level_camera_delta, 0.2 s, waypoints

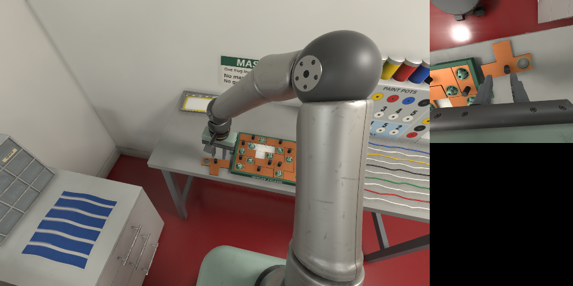R 16 641 445, 0 100 0, -95 1 30, 30. Camera 704, 0 79 61, 100 0 0

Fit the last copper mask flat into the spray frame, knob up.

R489513502500500500500
